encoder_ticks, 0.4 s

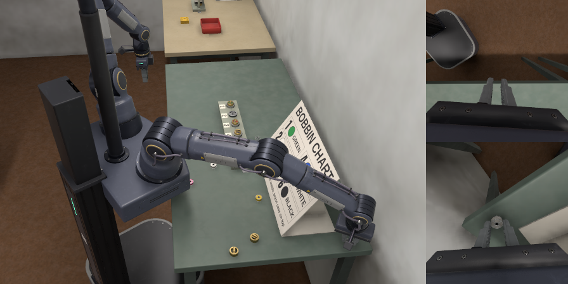R joints 57 66 3 33 1 63 -88, 459 -683 22, 22 13 -97, -49 87 0, 24. L joints 43 12 10 121 -30 40 -46, 311 398 163, 0 0 -100, 58 82 0, 15. Torso joints 580. Base. Camera -406 -1085 1155, 45 61 -65, 80 -59 0
2691,2801,2081,2421,2064,2770,1047,24,2539,2184,2167,3424,1705,2500,1520,15,580,0,0,2048

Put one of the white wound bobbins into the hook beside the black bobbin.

2687,2671,2075,2534,2068,2776,1094,1,2539,2184,2167,3424,1705,2499,1520,15,580,0,0,2048
